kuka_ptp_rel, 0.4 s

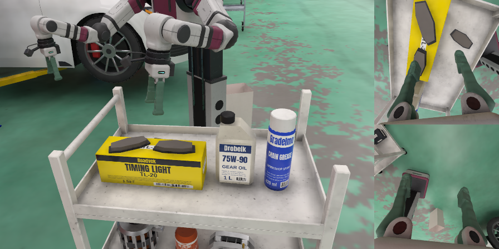R joints 53 7 63 12 -114 13, 562 -212 981, 0 0 -100, 0 -100 0, 100. L joints 27 66 69 -115 98 -27, 456 470 1040, 17 -4 -98, -27 -96 -1, 76. Torso joints 834. Camera 839 1186 1404, -50 -73 -47, -81 59 -5

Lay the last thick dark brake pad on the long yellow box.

END
